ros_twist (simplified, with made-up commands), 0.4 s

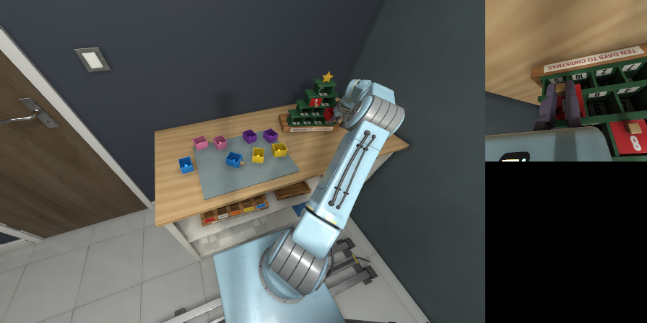R 556 -514 130, 33 -9 -94, 27 96 0, 14. Base. Camera 14 160 626, 63 -21 -75, -32 -95 0

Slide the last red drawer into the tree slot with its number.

twist: {linear: {x: 0.076, y: -0.022, z: 0.000}, angular: {x: 0.00, y: 0.00, z: 0.00}}
gripper: {position: 0.000}
cmd_vel: {linear: {x: 0.000, y: 0.000}, angular: {z: 0.000}}
